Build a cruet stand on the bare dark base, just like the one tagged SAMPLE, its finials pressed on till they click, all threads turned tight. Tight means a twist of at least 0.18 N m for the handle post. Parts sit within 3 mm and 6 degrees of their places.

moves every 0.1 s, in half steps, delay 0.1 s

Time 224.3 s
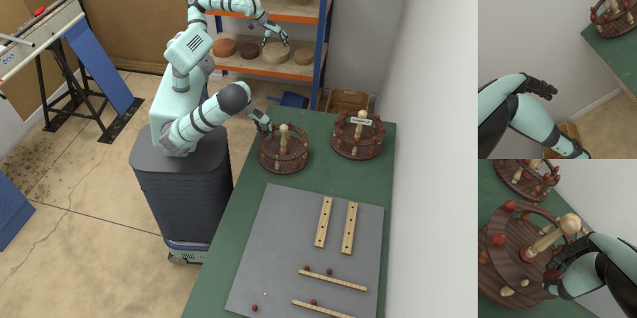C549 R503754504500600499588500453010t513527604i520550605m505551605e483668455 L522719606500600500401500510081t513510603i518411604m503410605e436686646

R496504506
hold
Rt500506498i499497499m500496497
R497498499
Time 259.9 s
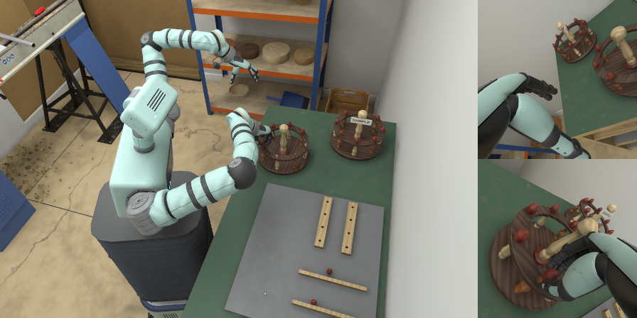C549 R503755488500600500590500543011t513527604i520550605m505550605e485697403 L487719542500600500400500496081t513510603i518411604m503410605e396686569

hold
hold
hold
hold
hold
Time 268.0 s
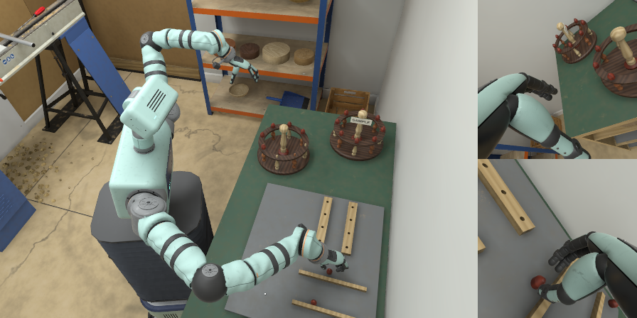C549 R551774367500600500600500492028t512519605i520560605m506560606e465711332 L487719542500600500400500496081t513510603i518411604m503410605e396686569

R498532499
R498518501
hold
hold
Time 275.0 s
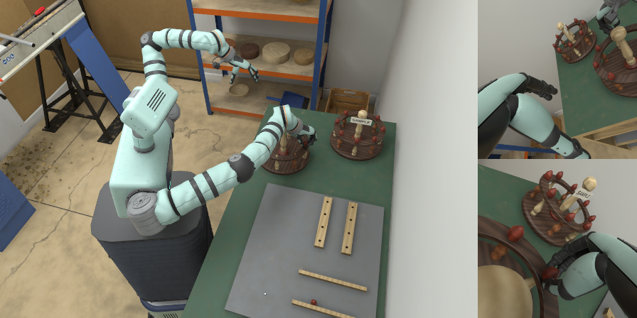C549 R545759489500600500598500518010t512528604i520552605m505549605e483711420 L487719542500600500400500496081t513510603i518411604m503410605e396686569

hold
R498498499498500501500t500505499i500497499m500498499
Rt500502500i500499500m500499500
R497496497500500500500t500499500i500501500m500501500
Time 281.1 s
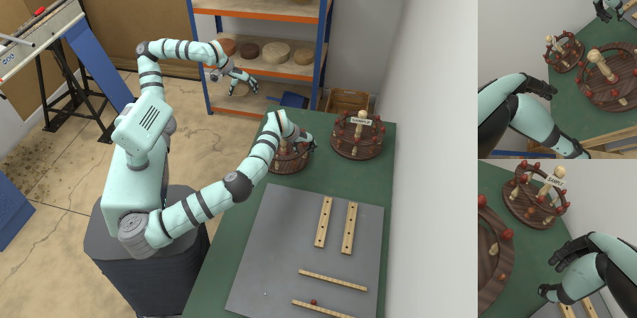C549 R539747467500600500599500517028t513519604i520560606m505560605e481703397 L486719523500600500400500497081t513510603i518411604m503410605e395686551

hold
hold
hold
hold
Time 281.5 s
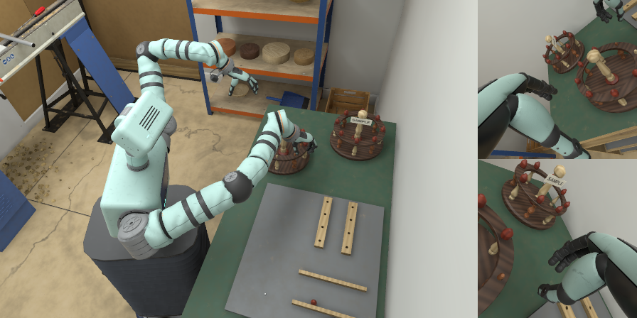C549 R539747467500600500599500517028t513519604i520560606m505560605e481703396 L486719523500600500400500497081t513510603i518411604m503410605e395686551

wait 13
E501500
E516502
E542505
E566508
E572509
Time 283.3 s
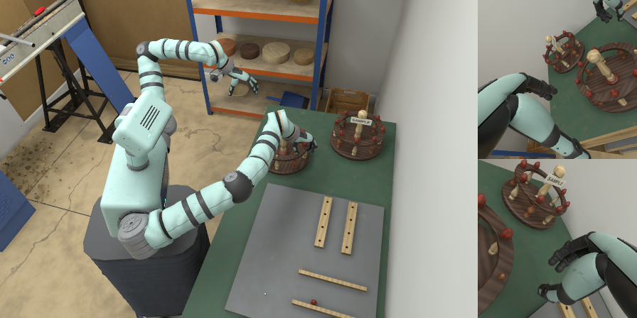C549 R539747467500600500599500517028t513519604i520560606m505560605e481703396 L486719523500600500400500497081t513510603i518411604m503410605e395686551

E555507
hold
hold
hold
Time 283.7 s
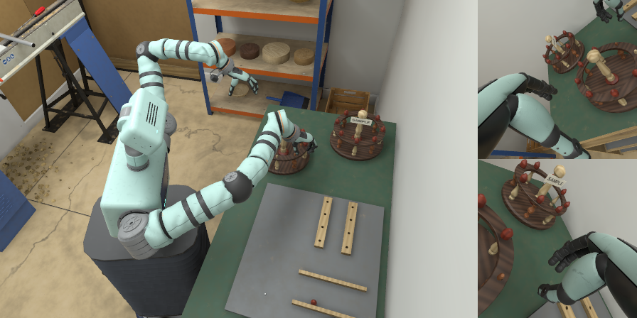C549 R539747467500600500599500517028t513519604i520560606m505560605e481703396 L486719523500600500400500497081t513510603i518411604m503410605e395686551

hold
hold
hold
R497484486
R496474468500502500500
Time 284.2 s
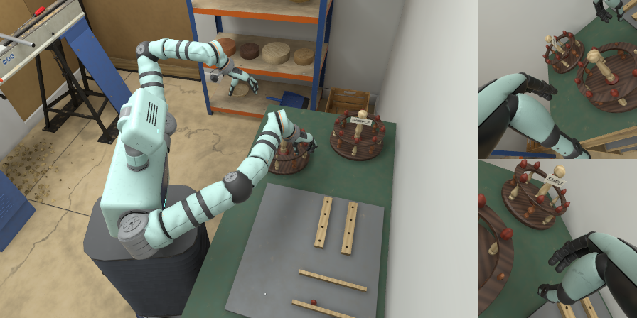C549 R539746467500600500599500517028t513519604i520560606m505560605e481703396 L486719523500600500400500497081t513510603i518411604m503410605e395686551

R494480439500504500500
R494490413500506500500
R495500395500508500500
R494506387500508502500
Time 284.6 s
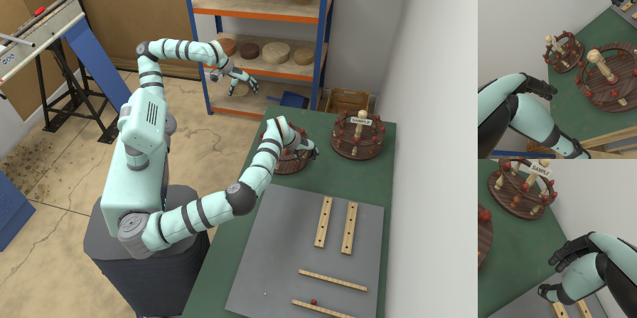C549 R539743453501600500599499513028t513519604i520560606m505560605e484699383 L486719523500600500400500497081t513510603i518411604m503410605e395686551

R494512387500506502500
R494516389500506502500
R494518389500508502500e488500411
R494520387498508502500
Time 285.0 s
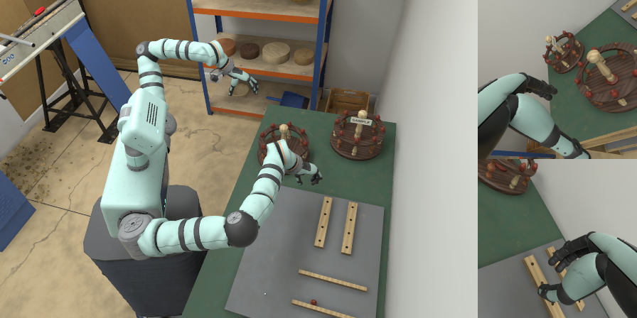C549 R538747426501600501600499507028t513519604i520560606m505560605e483698355 L486719523500600500400500497081t513510603i518411604m503410605e395686551

R494518387498508502500
R494520389500508502500
R496520389500506502500
R496520387498506502500
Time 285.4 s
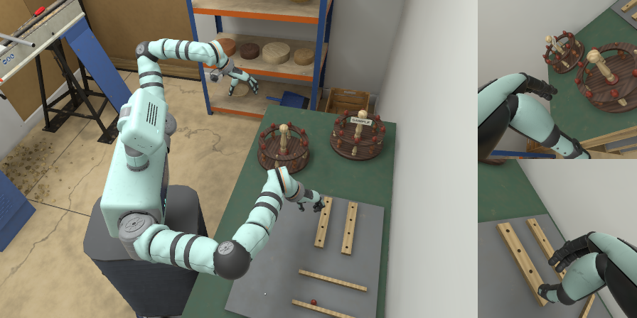C549 R537752405500600500600500503028t513519604i520560606m505560605e479699340 L486719523500600500400500497081t513510603i518411604m503410605e395686551

R494520389498508500500
R494520389500508500500
R494520389500508502500
R495522391500508502500
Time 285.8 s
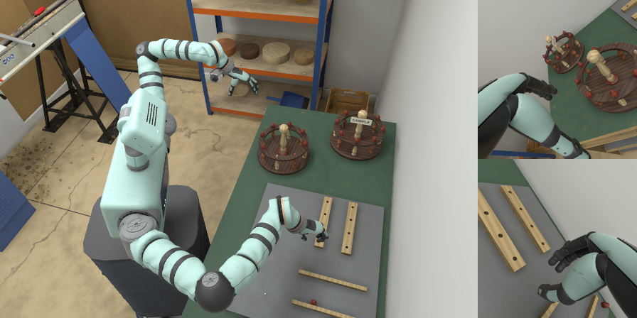C549 R536757377500600500600500496028t513519604i520560606m505560605e466703319 L486719523500600500400500497081t513510603i518411604m503410605e395686551

R495524393500508500500e451510451
R495526393500506500500e449506454
R495532395498504500500
R495536403498504500500
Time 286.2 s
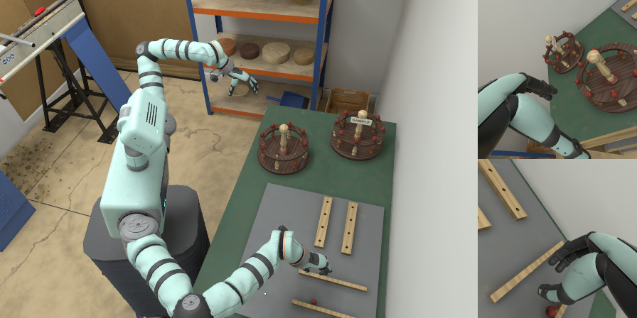C549 R536764354500600500600500492028t513519604i520560606m505560605e455705309 L486719523500600500400500497081t513510603i518411604m503410605e395686551

R495540427
R497538454
R498522478
R496506494
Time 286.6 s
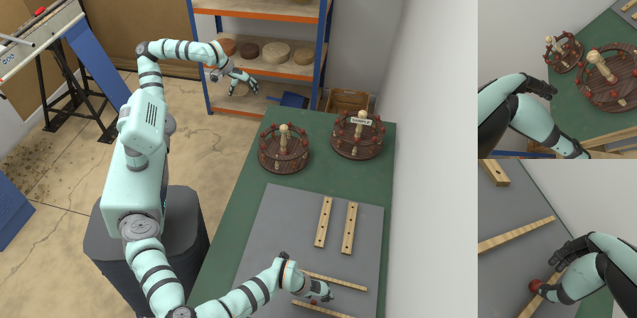C549 R536771343500600500600500491028t513519604i520560606m505560605e451708306 L486719523500600500400500497081t513510603i518411604m503410605e395686551

hold
hold
hold
hold
R500498502
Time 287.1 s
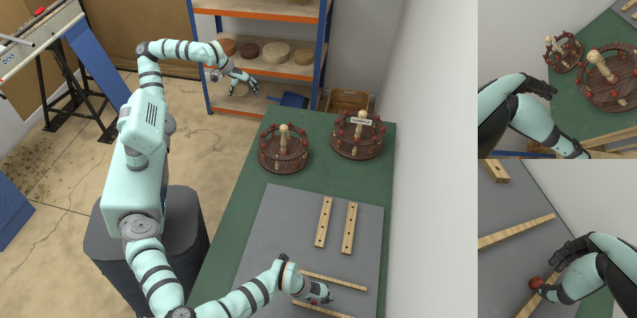C549 R535772342500600500600500491028t513519604i520560606m505560605e451708305 L486719523500600500400500497081t513510603i518411604m503410605e395686551

hold
R498496502
hold
hold
hold
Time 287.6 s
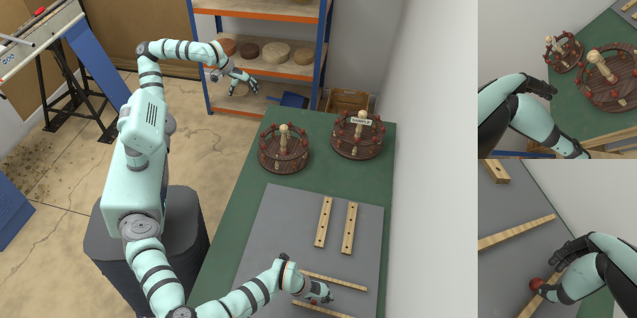C549 R536772343500600500600500491028t513519604i520560606m505560605e451708306 L486719523500600500400500497081t513510603i518411604m503410605e395686551

R494512500502500500500
R492528497
R494536498
R496534500
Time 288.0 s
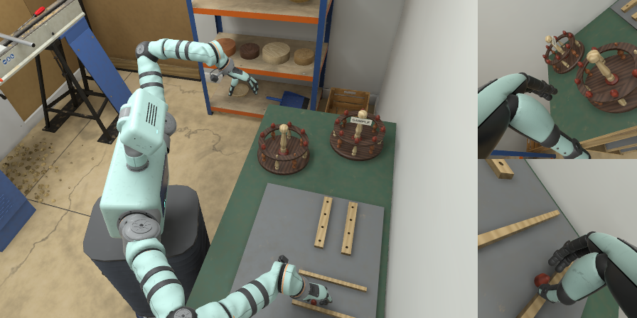C549 R535777343500600501600500491028t513519604i520560606m505560605e452710305 L486719523500600500400500497081t513510603i518411604m503410605e395686551

R498518498
R498504498
Rt498499500
Rt498502500i500496500m500498500
Rt499504500i500494500m500496500
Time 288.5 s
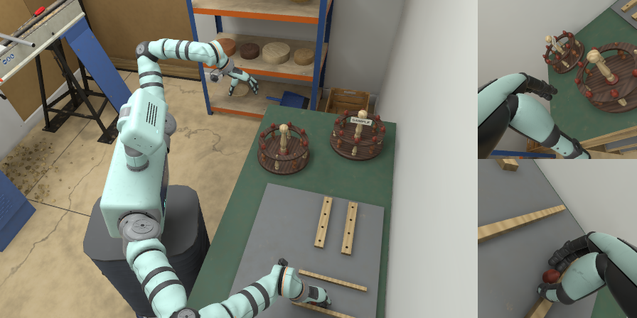C549 R535780343500600500600500491027t514520604i520560606m505560605e452711306 L486719523500600500400500497081t513510603i518411604m503410605e395686551

Ri500494500m500496500
Rt499504500i500494500m500496500
Rt499504500m500496500
Rm500496500
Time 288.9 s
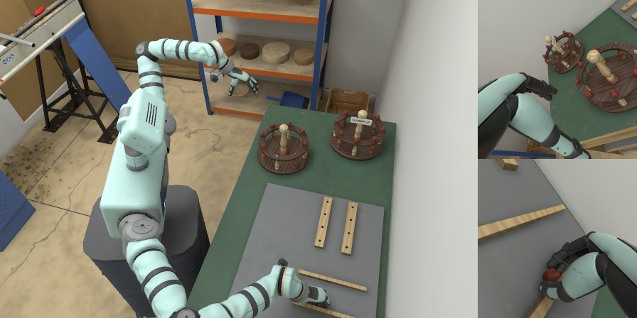C549 R535780342500600500600500491019t514523604i520553606m505556605e452711306 L486719523500600500400500497081t513510603i518411604m503410605e395686551

Rt499501500m500499500
Rt499504499i499498499m500498499
R498496500
R498492500i500496499
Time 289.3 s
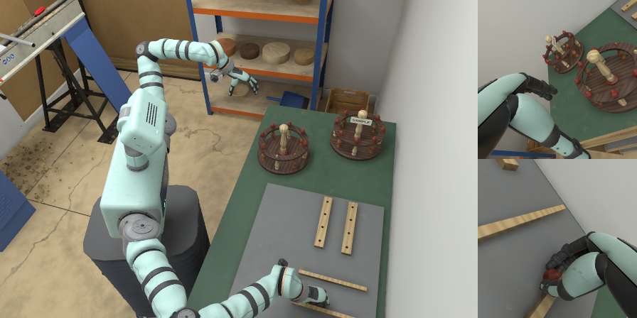C549 R535780342500600500600500491013t513526604i520551605m505553605e452711306 L486719523500600500400500497081t513510603i518411604m503410605e395686551

R498488500
R498484498t500504499i500496499m500498499
R498482498
R498478500t501504499
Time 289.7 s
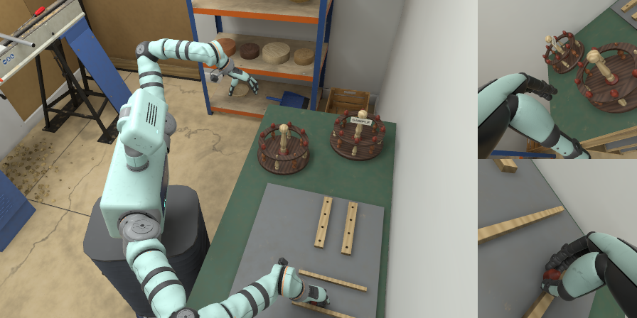C549 R535778342500600501600500491012t513527604i521549605m505553605e452711305 L486719523500600500400500497081t513510603i518411604m503410605e395686551

R498478500m500498500
R498486500
hold
hold
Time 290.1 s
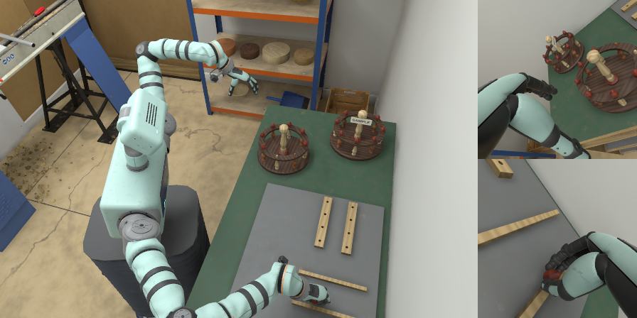C549 R535775342500600500600500491012t513527604i520549605m505552605e451709305 L486719523500600500400500497081t513510603i518411604m503410605e395686551

R495482512
R494468526500498500500
R491462549500494500500
R487462575500492500500e523484520
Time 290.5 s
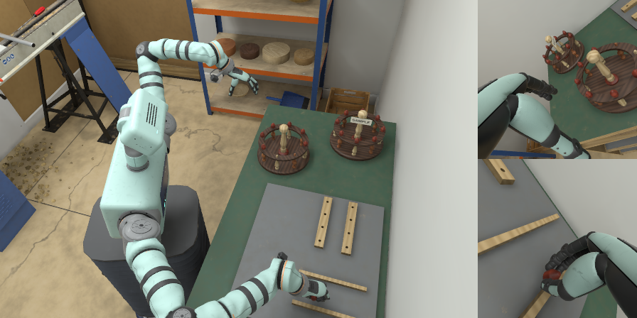C549 R534771346500600500600500492012t513527604i520549605m505552605e452708306 L486719523500600500400500497081t513510603i518411604m503410605e395686551

R486464593500490500500
R485470601500490500500t501506498i499496499m500498499
R485474605500490500500m500497499
R485476605500490500500t502507498i499495499
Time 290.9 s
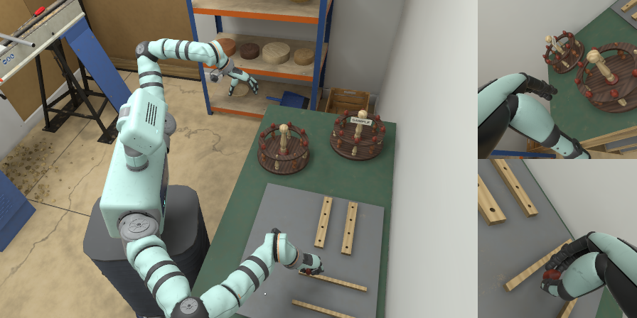C549 R532765364500600500600500498011t513527604i520549605m505552605e458706311 L486719523500600500400500497081t513510603i518411604m503410605e395686551

R483478607500490500500
R483480607500490500500e550488556
R483480607502490500500t501507498e550482566
R483480605502490500500e547484571
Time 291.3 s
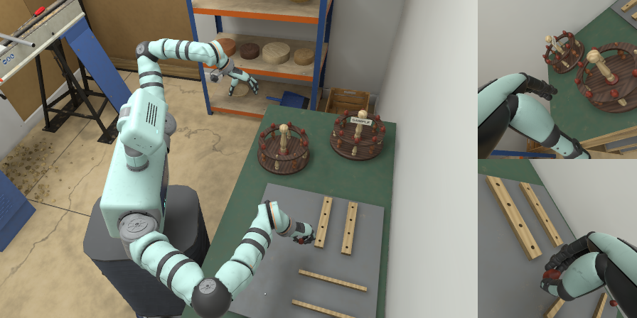C549 R528761388500600500600500506011t514527604i520549606m506551605e469703322 L486719523500600500400500497081t513510603i518411604m503410605e395686551

R483480605500492500500e545492573
R483482605500492500500e541490577
R483482605502490500500e536492583
R483482603502490498500e530494582
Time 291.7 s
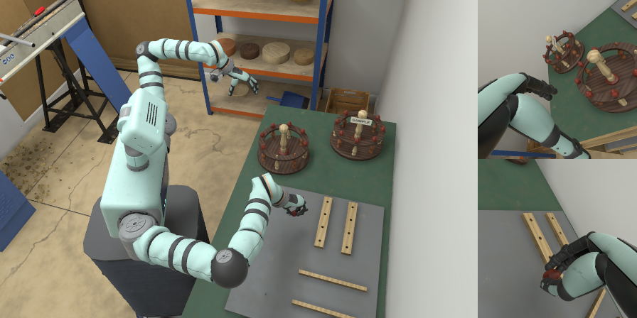C549 R525757414499600500599501513011t514527604i520549606m506551605e480700342 L486719523500600500400500497081t513510603i518411604m503410605e395686551

R483480605502490498500
R483482605500490498500
R483482603500490500500
R483482603502490500500
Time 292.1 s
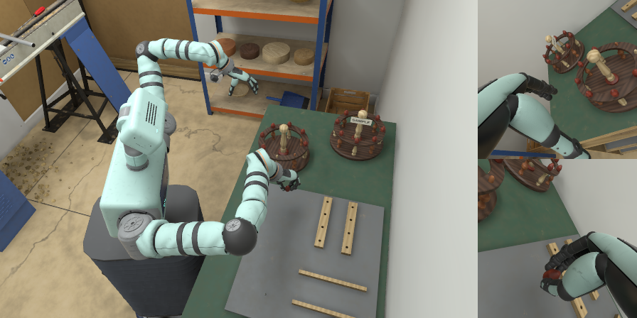C549 R521753438500600499598500521011t514527604i520549606m506551605e484698362 L486719523500600500400500497081t513510603i518411604m503410605e395685551

R485484605502490498500
R485488605502490498500
R483494603502492498500
R483500595502494498500
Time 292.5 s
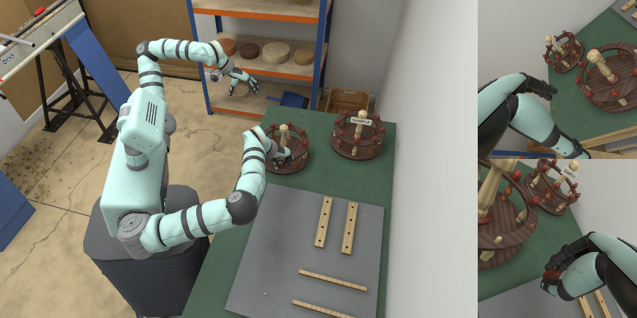C549 R518751462499600499596501528011t514527604i520549606m506551605e484699384 L486719523500600500400500497081t513510603i518411604m503410605e395685551

R487512575
R493522550
R496516522
hold
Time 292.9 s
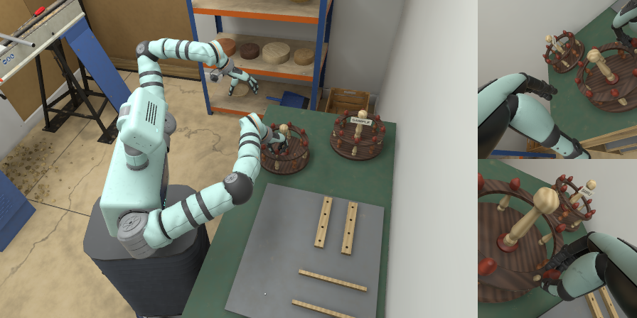C549 R516755477500600499596500529011t514527604i520549606m506551605e481703395 L486719523500600500400500497081t513510603i518411604m503410605e395685551

Rt500504500i499496499m500499500
hold
Rt500504499
Rt501503499i499497499
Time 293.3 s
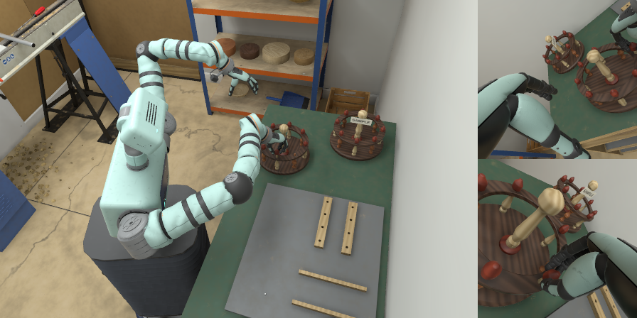C549 R516755477500600500596500529011t513526605i520549606m506552605e481703395 L486719523500600500400500497081t513510603i518411604m503410605e395685551

Ri499498499
R498496496m500499499
Rt501502499m500500499
Rm500501500
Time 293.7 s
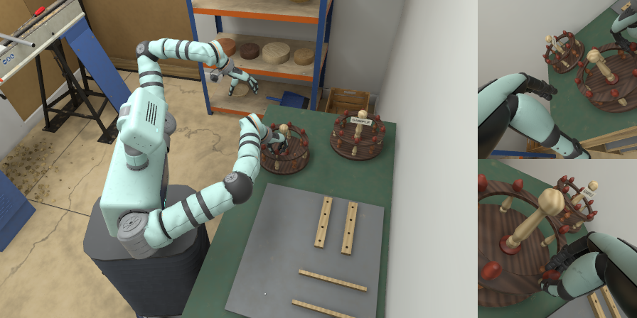C549 R516755477500600500596500529012t514526604i520549606m506551605e482703395 L486719523500600500400500497081t513510603i518411604m503410605e395685551

Rt500504499m499500500
Rt500505499i500497499m500499500
R498500498t500504499
R498504498
